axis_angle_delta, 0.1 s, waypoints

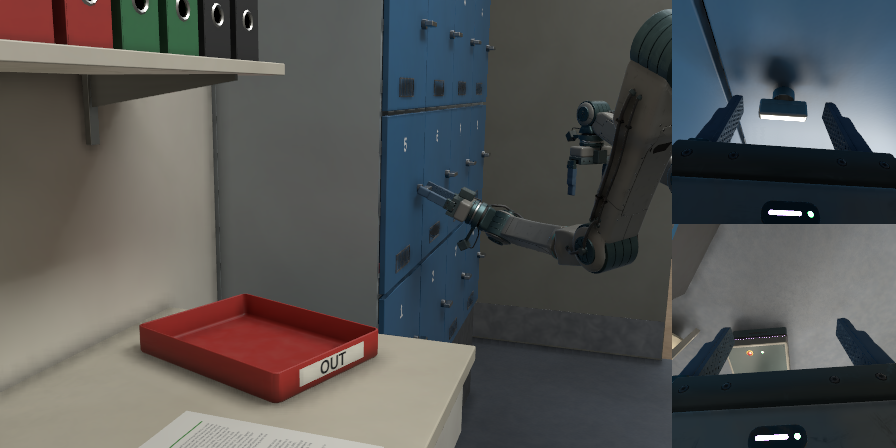R 724 -240 986, 0 0 -100, 0 -100 0, 110. L 749 268 1013, 64 65 41, -71 70 0, 85. Camera -742 1209 1256, 89 -41 -19, -42 -91 0

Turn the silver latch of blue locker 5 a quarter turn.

right position: 0.0 0.0 0.0
left position: 0.0 0.0 0.0; rotation: -0.30 0.46 -0.83 0.5; gripper: 4.5
